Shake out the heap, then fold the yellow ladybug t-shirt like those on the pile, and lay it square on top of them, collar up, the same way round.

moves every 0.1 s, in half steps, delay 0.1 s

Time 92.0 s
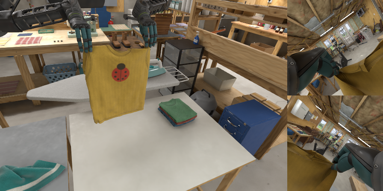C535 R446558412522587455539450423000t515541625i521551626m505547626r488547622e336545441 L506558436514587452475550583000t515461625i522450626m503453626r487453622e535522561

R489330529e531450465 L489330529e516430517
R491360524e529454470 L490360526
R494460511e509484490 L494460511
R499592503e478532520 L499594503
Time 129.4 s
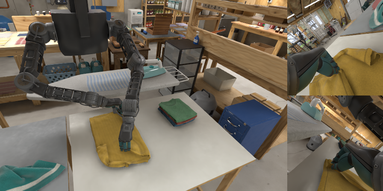C535 R470677458535593513586463535000t514542625i522551626m505550625r487547622e346623444 L482677383499599483507517598000t514457624i522450626m503453625r487453622e493610501

hold
Rt506541477i496476487 Lt507462478i496525487
Rt504529485i498486493m500496497r500505500 Lt505473486i497515492m502504496r500495500
Rt502504496i499504499m499509500r500511500 Lt503498497i499495500m500489500r500489500
Rt500485500i498512499m500513500r499520500 Lt501516500i498483500m501484500r499481500
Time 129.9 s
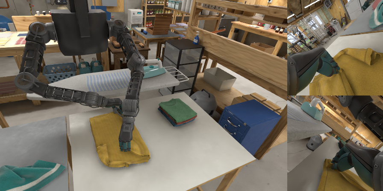C535 R470677458535593513586463535000t515543624i524553626m504552624r487552622e346623444 L482677383499599483507517598000t515456623i524448626m504449625r487448622e493610501

Rt500481500i497516499m500516501r500515500 Lt501521501i498484500m500486500r500486500
Rt501480501i498515499m500513501r501510500 Lt501520502i498485499m501486500r501491500
Rt500492500i499507500m500507501r501505500 Lt500508500i499494499m500493500r501495500
Rm500502500 Lt500501500i500498500
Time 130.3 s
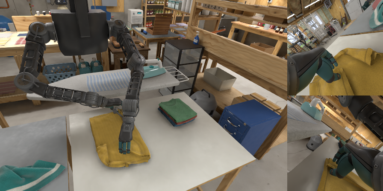C535 R470677458535593513586463535031t515524624i520570625m504569625r488568622e346623444 L482677382499599483507517598031t515476624i521431625m504431625r488433622e493610501

Rt500501500i501499501
Lr500499500
Li500501500
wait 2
R498494501501500502500 L500494500
R496488500499500503500 L498488501502502499500
